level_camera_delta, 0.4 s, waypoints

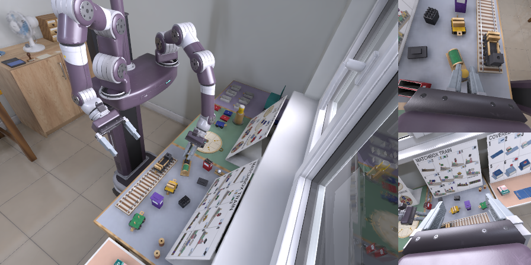R -212 577 535, 69 54 -48, -58 3 -81, 94. L 18 833 716, -40 73 -55, -81 0 59, 18. Base. Camera 891, 6 68 73, 100 -9 0

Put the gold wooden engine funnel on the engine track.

R500500500500500500500 L460458501500509501495 B500500500
